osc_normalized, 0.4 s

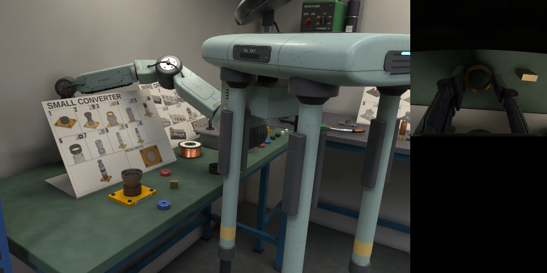R 671 448 37, 0 0 -100, 42 -91 0, 45. Base. Camera -555 638 449, 81 -51 -28, -52 -85 3

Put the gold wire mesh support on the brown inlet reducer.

[0.000, -0.001, 0.534, -0.009, 0.006, 0.002, 0.41, 0.000, 0.000, 0.000]
